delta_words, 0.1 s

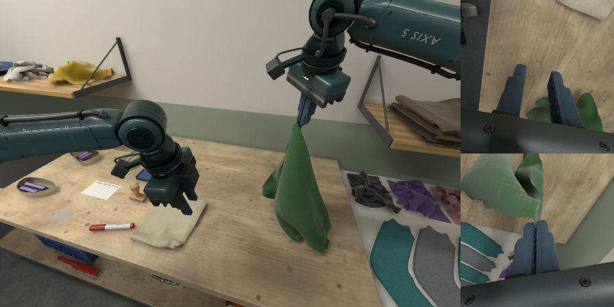R 169 176 403, 8 95 30, -41 -24 88, 2. L -91 327 283, 18 97 14, 18 -17 97, 26. Base. Head 0 34. Camera 1200, 0 56 83, 100 0 0

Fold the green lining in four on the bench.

R left 7 up 36 near 9 tipaway 2 cw 2 close 2 L right 0
